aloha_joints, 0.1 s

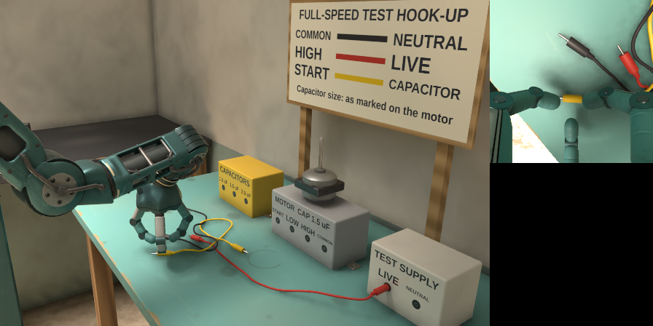R joints -100 27 72 39 -113 75, -58 401 865, 0 0 -100, 81 59 0, 32, tips 0 -25 136, 21 12 136, -21 12 136. Torso joints 744. Base. Camera 761 88 1341, -80 51 -32, 54 84 0
[-1.751, 0.469, 1.255, 0.683, -1.973, 1.316, 0.22, 0.000, -0.025, 0.136, 0.021, 0.012, 0.136, -0.021, 0.012, 0.136, 0.744, 0.000, 0.000, 0.000]

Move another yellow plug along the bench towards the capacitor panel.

[-1.752, 0.475, 1.246, 0.680, -1.975, 1.316, 0.22, 0.000, -0.024, 0.136, 0.022, 0.013, 0.136, -0.022, 0.012, 0.136, 0.744, 0.000, 0.000, 0.000]
